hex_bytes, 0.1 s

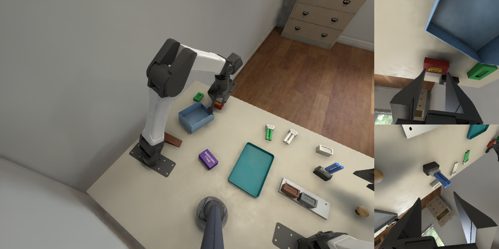R 556 515 145, -7 65 76, -77 -52 37, 75. L 153 599 560, 20 92 34, -83 -3 56, 48. Camera 635, 0 82 57, 100 0 0

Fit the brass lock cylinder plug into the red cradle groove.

8008008008008008000007CE7FF7258057F97F60B9
